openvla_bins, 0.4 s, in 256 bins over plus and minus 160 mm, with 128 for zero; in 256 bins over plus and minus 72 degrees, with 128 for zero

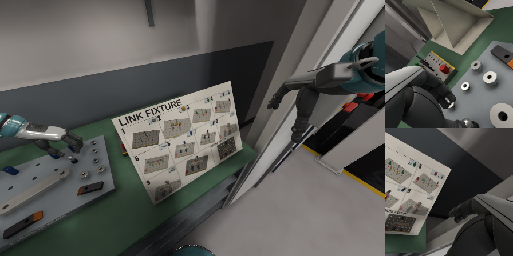R 217 -22 308, 0 72 69, 3 -69 72, 96, tips 15 -12 123, 21 106 124, 4 106 125. L -454 86 472, 0 72 70, -92 28 -29, 33, tips 15 -23 125, 22 -71 126, 4 -71 126. Base. Camera 475, 0 -72 -69

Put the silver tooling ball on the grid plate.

128 128 128 128 128 128 255 128 128 128 128 128 128 128 128 128 120 132 128 128 128 128 88 128 128 128 128 128 128 128 128 128 128 128 128
